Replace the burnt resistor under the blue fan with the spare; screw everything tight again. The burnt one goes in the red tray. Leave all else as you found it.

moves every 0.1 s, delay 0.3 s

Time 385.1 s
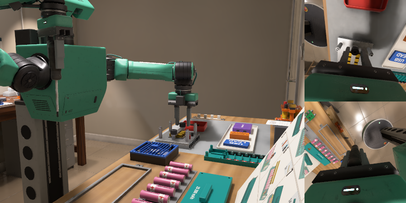C509 R436506428500600500429500570029e359478384 L530566507500600501591501459035e539518599

L498499499499496499500e499513496
L496498494500498498500e495549485
L498499497500496499500e485582477
L502502506500493501500e479579483
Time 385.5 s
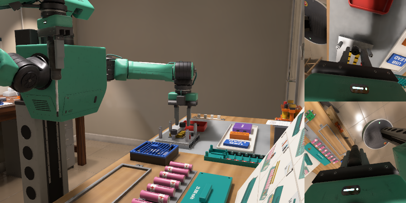C509 R436506428500600500429500570029e359478384 L530566507499600500594501467035e539518599

L503503509500494501500e485544492
L501501505501498500465e495514496
hold
L499499501500500500500
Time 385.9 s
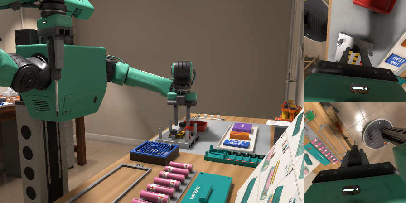C509 R436506428500600500429500570029e359478384 L530566507500600500597500475035e532548593

hold
L499499500500509500500e504489503
L499499500500533500500e513460512
L499499500500552500500e517441518
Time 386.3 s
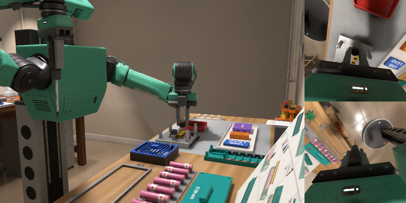C509 R436506428500600500429500570029e359478384 L530566507500600500597500476023e532549592

L500499501500558500500e511455513
L500499501500559500500
L499499501500559500500
L499499501500559500500
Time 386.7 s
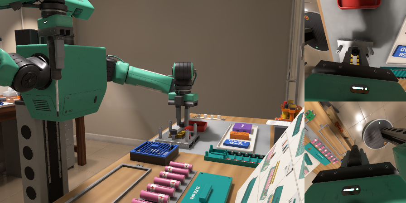C509 R436506428500600500429500570029e359478384 L530566507500600500570500429023e537530598

L499499502500560500500
L499499502500559500500e501493502
L499499502500560500500
L500499502500560500500
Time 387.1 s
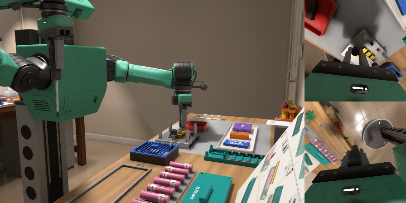C509 R436506428500600500429500570029e359478384 L530566507500600500499500400023e538529598

L500499502500559500500
L500499502500559500500
L500499502500559500500e501493502
L500499502500559500500
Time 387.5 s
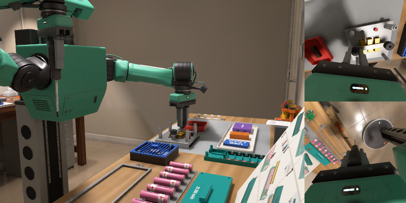C509 R436506428500600500429500570029e359478384 L530566507500600500415500447023e538526598

L500499502500559500500
L501499502500559500500
L501499502500560500500
L501498502500559500500e501494502
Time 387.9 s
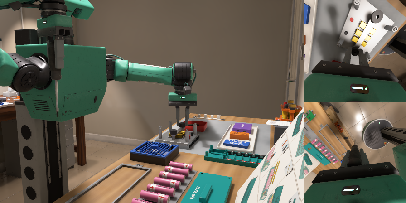C509 R436506428500600500429500570029e359477384 L530567507500600500406500533023e538524599

L500498502500559500500
L500499502500559500500
L500499501500559500500
L500499501500559500500
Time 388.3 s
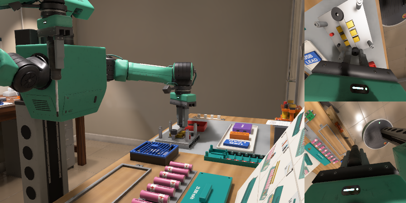C509 R436506428500600500429500570029e359478384 L530567507500600500457500590023e538523599

L500498501499560500500e500496499
L500498501499550500500
L500498500499527500500
L499498500499508500512
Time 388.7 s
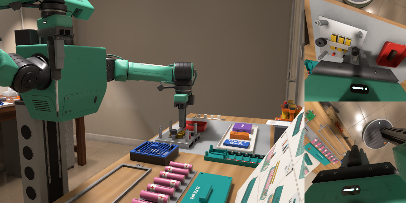C509 R436506428500600500429500570029e359477384 L530567507499600500553500585023e538521599

hold
L499499501500500500500
hold
hold
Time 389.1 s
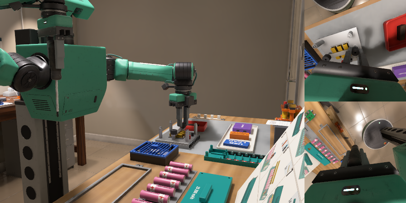C509 R436506428500600500429500570029e359477384 L530566507500600500579500561035e539521599

hold
L499499501500475500500
L499499501500450500500e500502500
L500499501500441500500
